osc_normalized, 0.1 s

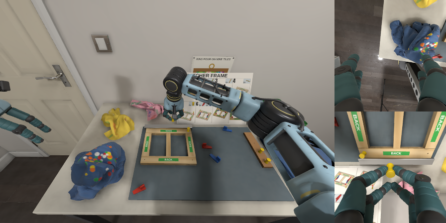R 564 -100 946, 23 -4 -97, 14 99 0, 5, tips 18 -10 130, 19 11 131, -19 7 130, -19 -4 131. L 399 373 1082, 0 0 -100, 0 -100 0, 112, tips 19 66 131, 19 -66 131, -19 -66 131, -19 66 131. Base. Camera 137 -11 1357, 74 -11 -66, -14 -99 0

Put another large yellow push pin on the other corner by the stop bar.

[0.039, 0.142, -0.012, 0.000, 0.000, 0.000, 1.00, 0.000, 0.000, 0.000, 0.000, 0.000, 0.000, 0.000, 0.000, 0.000, 0.000, 0.000, 0.000, 0.000, 0.000, 0.000, 0.000, 0.000, 0.000, -1.00, 0.000, 0.000, 0.000, 0.000, 0.000, 0.000, 0.000, 0.000, 0.000, 0.000, 0.000, 0.000, 0.000, 0.000, 0.000]
